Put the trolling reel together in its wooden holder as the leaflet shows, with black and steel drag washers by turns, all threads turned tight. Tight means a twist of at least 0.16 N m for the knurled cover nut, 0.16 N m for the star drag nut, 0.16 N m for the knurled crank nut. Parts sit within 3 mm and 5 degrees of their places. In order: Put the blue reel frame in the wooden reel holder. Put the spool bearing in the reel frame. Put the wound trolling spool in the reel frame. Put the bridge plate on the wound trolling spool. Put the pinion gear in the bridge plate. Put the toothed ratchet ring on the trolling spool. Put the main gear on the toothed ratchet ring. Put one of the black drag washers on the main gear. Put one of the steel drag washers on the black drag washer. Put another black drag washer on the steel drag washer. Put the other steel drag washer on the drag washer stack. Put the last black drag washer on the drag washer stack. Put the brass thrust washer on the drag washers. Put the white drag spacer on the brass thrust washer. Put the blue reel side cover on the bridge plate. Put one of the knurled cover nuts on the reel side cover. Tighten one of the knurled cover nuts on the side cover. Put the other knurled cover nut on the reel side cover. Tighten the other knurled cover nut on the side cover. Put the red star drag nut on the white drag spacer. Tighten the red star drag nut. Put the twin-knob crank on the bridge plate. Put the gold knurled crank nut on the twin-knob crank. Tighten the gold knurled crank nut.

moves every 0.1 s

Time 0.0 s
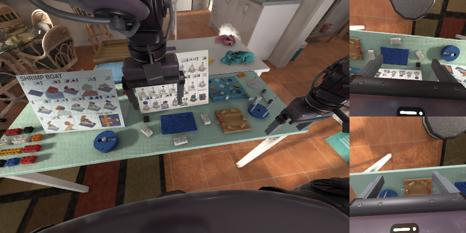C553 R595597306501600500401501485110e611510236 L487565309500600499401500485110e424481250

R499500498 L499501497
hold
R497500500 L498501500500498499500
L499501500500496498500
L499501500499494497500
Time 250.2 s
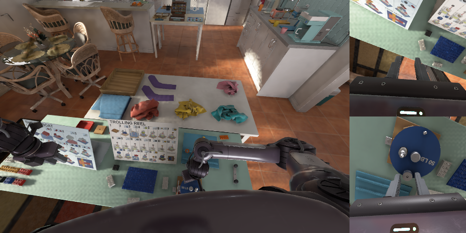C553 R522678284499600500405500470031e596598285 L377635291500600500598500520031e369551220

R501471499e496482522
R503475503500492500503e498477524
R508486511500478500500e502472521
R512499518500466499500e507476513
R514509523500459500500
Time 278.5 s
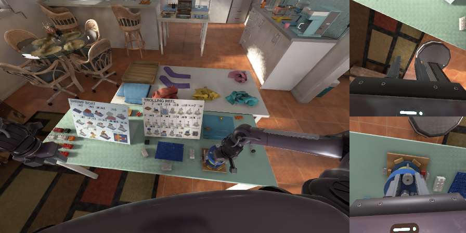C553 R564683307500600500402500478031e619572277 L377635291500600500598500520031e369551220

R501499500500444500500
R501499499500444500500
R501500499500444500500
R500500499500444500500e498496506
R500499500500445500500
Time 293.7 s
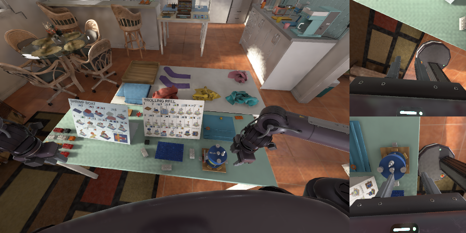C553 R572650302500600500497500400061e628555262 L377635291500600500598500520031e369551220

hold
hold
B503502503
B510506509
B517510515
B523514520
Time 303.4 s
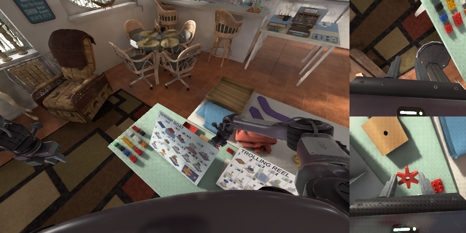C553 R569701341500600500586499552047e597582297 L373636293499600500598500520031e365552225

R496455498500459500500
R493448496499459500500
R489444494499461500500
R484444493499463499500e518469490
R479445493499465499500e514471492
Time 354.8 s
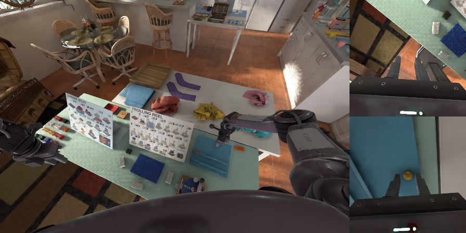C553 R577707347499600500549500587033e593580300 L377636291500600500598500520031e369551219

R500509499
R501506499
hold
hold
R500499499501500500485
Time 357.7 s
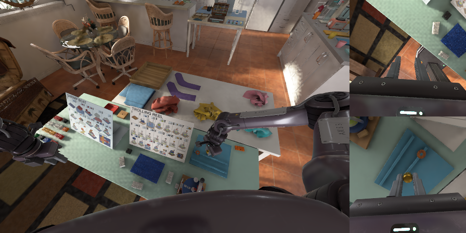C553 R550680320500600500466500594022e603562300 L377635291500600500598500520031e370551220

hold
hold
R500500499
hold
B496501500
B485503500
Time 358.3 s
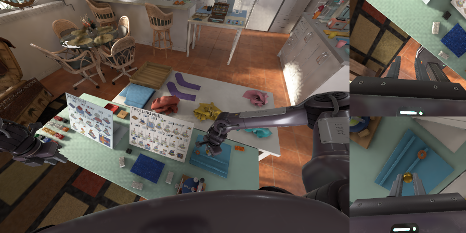C553 R550681320500600500466500594022e603562299 L377635291500600500598500520031e369551219

B470505501
B457507501
B449508502
B447509502
R501499500501500500500 B451508501
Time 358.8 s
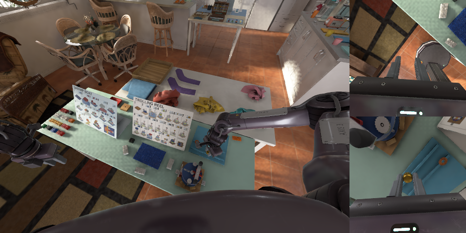C553 R550680320500600501466500594022e603562300 L377635290500600501598500520031e369551219

B462507501
B477504501
hold
hold
R501502503
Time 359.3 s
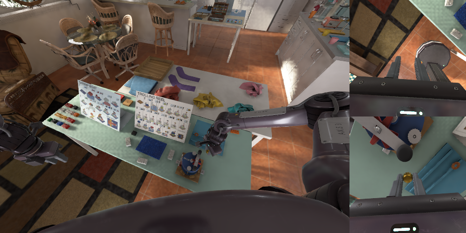C553 R550680321500600501466499594022e603562301 L377635292500600500598500519031e369551222

hold
R500497494500500500500
R501497494
hold
hold
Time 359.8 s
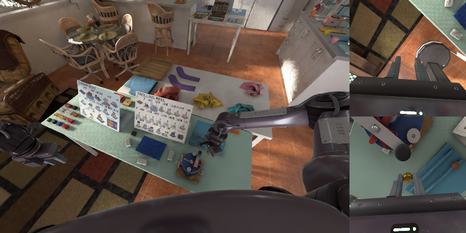C553 R550680320500600501466500594022e603562301 L377635291500600501598500520031e369551220

hold
hold
R499490494500507500500
R497478486500512500500
R497466480500503500500
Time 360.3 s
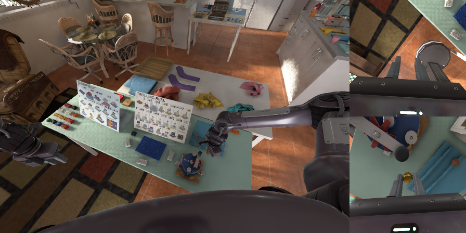C553 R549676318500600500475500597022e605560298 L377635291500600500598500520031e369551219

R494460476500490500500
R484465477500484500500
R474474480500482500500
R468484484499478500500
R467492487499474500500
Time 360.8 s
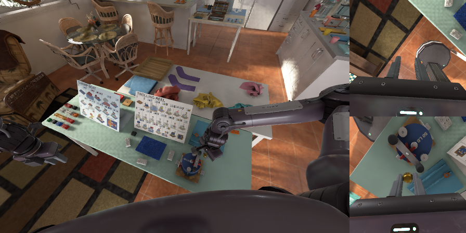C553 R540660308500600501452499588022e603555301 L377635291500600500598500519031e369551220

R475499490500469500500e474496520
R485503492500468500500e481497514
R494505495500479500500
R500507497
R502505499
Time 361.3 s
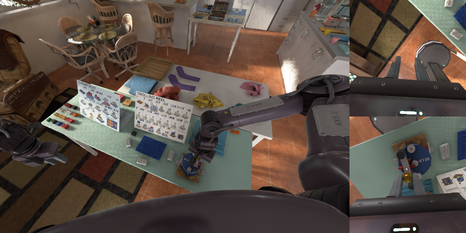C553 R531662304500600500418500557022e595555307 L377635291500600500598500520031e370551220

hold
hold
hold
R501506499
R501512498
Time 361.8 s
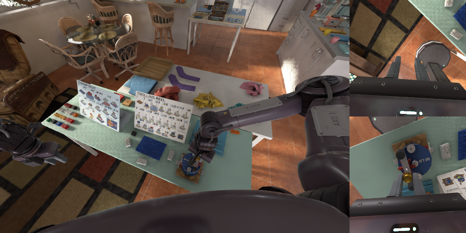C553 R530663304500600500418500557022e594556307 L377635291500600500598500520031e370551220

R502515498500500501500
R502514498
R502512498
R501510499
R501508500
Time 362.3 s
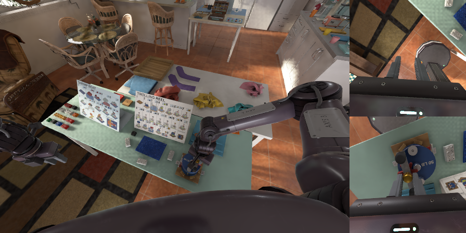C553 R530670304500600500418500557022e593560307 L377635291500600500598500519031e369551220

R501505499
R501503499
hold
hold
R500500500500524500500
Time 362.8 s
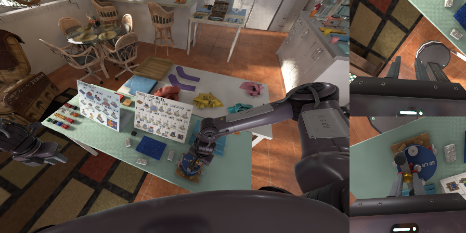C553 R531672304500600500421500561022e593561307 L377635291500600500598500520031e369551220

R500500500500548500500
R500500500501556501500
R500500500501557501500
R500500500500557501500e504508495
R500500499500557501500
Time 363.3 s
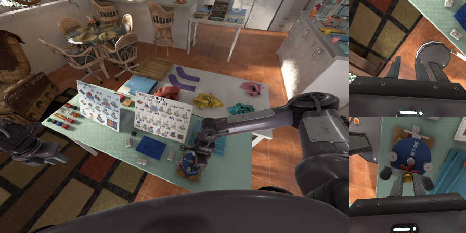C553 R531672304500600500514500599021e595566305 L377635291500600500598500520031e369551220

R500500500501557501500
R500500500500557501500
R500500500500557501500
R500500500500557500500
R500500500500557500500e501507497
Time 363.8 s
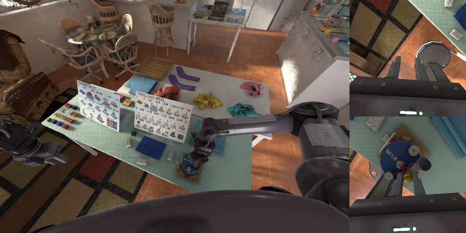C553 R531672304500600500594500535021e598572301 L377635291500600500598500520031e369551220

R500500499501557501500
R500500500501557501500
R500500499500557501500
R500500499500557501500
R500500499500557501500e501506496
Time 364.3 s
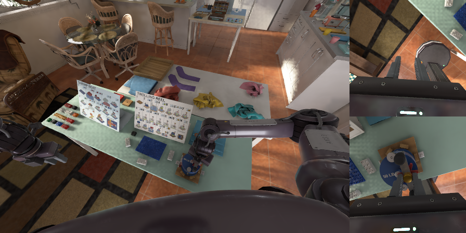C553 R531672304500600501575501434021e600576298 L377635291500600500598500520031e369551220

R500500499500557501500
R500500499500557501500
R500500499500557501500
R500500499500557501500e500506497
R500500499500557501500
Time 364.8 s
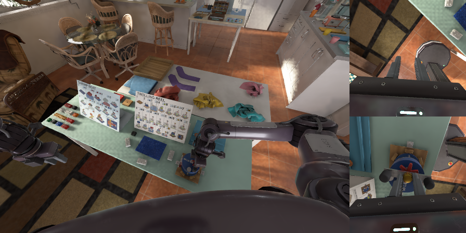C553 R531672304500600501477501403021e601580295 L377635291500600500598500520031e369551220

R500500499499557501500
R500500499500557501500
R500500499500556501500
R500500499500556501500e500505496
R500500499500553501510
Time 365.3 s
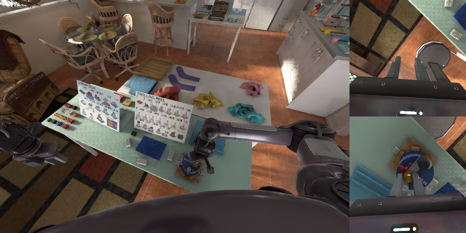C553 R531672304500600501404500473021e601584292 L377635291500600500598500520031e369551220

R500500499500533501509
R500500499500512501500
hold
R501500499500496500500
R501500499500476500500
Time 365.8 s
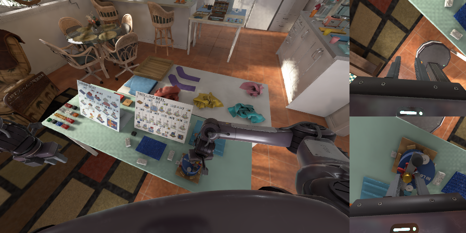C553 R530673304500600500401500486031e601585291 L377636291500600500598500519031e369551220

R501499499500455500500
R502499499500445500500
R502499499500443500500e498490508
R501499499501443500500
R500500499501444500500
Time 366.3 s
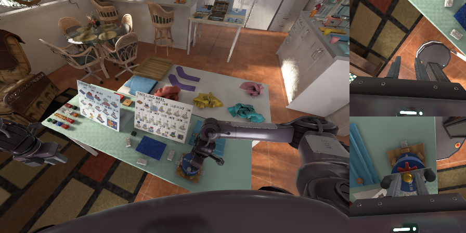C553 R530672303499600500461500408030e601581294 L377635291500600500598500520031e369551220

R501500499500444499500
R501499500500443499500
R502499499500443500500
R502500499500444500500e498491506
R501500499501444500500
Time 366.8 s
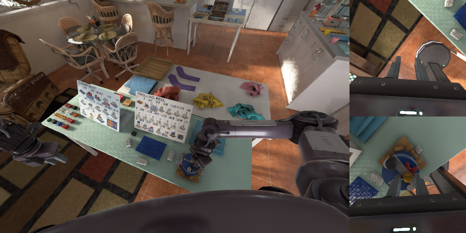C553 R531673304500600500562500422030e600578297 L377635291500600500598500520031e369551220

R501500499501444500500
R501499499500443500500
R501499500500443500500e496491507
R501500499500444500500
R501500499500444500500
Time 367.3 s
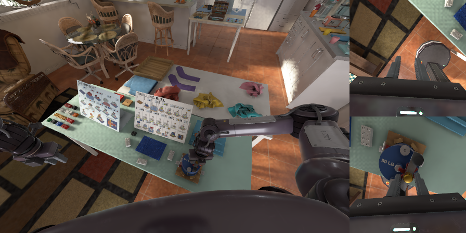C553 R530672304500600500599500517030e599573300 L377635291500600500598500520031e369551220

R501499499500444500500
R501499499501444500500e496490507
R501500499501443500500
R501500500500443500500
R501499499500444500500
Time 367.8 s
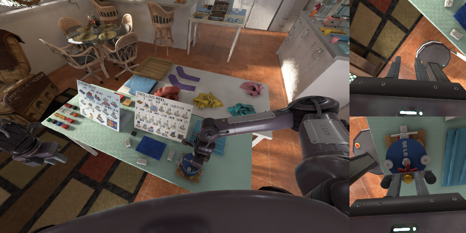C553 R530672304500600500532500595030e597568303 L377635291500600500598500520031e369551220

R502499499500448500488
R502500499500467500500
hold
hold
R501499499500500500500
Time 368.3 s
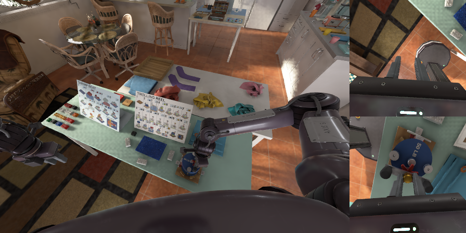C553 R531672304499600500493500600021e596566304 L377635291500600500598500520031e369551220

hold
hold
R501499499500500500496
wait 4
R502499499
hold
hold
R502499499500524500500e500502499
R502499499500548500500
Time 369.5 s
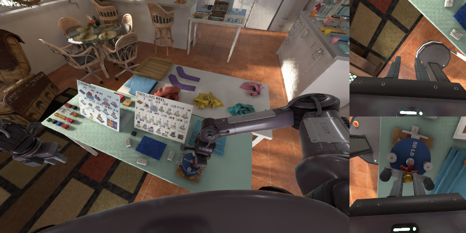C553 R531672303500600500507500600021e597567304 L377635291500600500598500520031e370551220

R502499499500556500500
R501499498500556500500
R501499498500556501500e502506496
R501499498500556501500
R501499498500556500500
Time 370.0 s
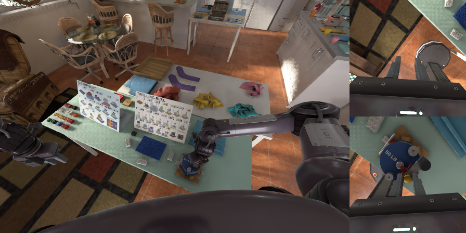C553 R531672303500600501595500533021e598571300 L377635291500600500598500519031e369551220

R501499498500557500500
R501499498500557501500
R501499498499556501500
R501499498499556501500e501505497
R501499498500557501500
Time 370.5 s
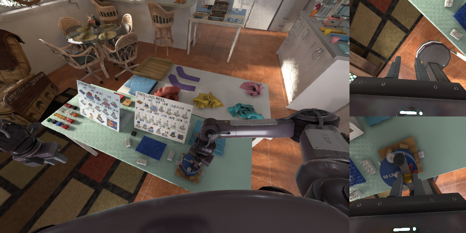C553 R531672303500600501574501432021e600576297 L377635291500600500598500520031e369551219

R500499498500556500500
R500499498499556500500
R500499498500557501500
R500499498500557501500e501505496
R500499499500556501500
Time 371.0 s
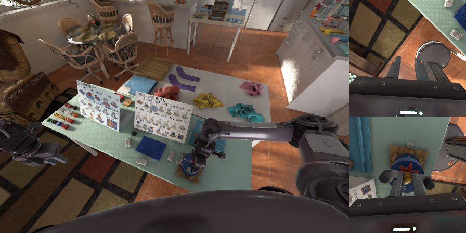C553 R531673303500600501476501403021e601580295 L377635291500600500598500520031e369551220

R500499499500556501500
R500499499500557501500
R500499499500557501500
R500499499500556501500e500505497
R500499499500552501510
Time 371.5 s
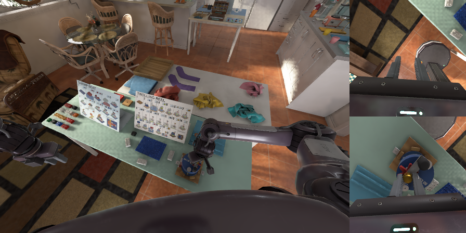C553 R531673303500600501404500473021e601584292 L377635291500600500598500520031e369551220

R500499499500533501509
R501499499500512501500
hold
R501500499500496500500
R501500499500476500500
